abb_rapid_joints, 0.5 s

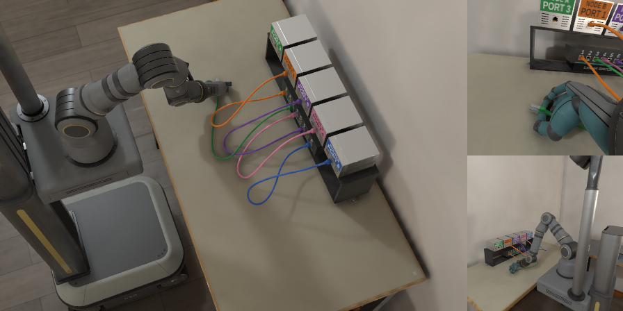R joints 17 46 26 131 3 -43 28, 475 127 800, 25 56 -79, 92 -40 1, 2, tips 15 27 90, 18 48 92, 5 36 62. Torso joints 547. Base. Camera 129 -837 2351, 18 41 -89, 94 -35 2
MoveAbsJ [16.5,45.7,26.1,131.2,2.7,-43.3,27.7], vmax, fine, tool0;
g_MoveTo 2.1;
Set_thumb [14.5,27.2,90.1];
Set_index [17.7,47.6,91.7];
Set_middle [5.2,36.3,61.6];
Set_torso [547.4];
Set_base [0.0,0.0,0.0];

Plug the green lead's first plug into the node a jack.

MoveAbsJ [17.0,42.3,27.1,132.5,3.7,-41.5,28.2], vmax, fine, tool0;
g_MoveTo 0.0;
Set_thumb [19.0,55.1,69.1];
Set_index [21.7,22.8,67.7];
Set_middle [5.2,36.3,55.9];
Set_base [0.1,0.0,0.0];
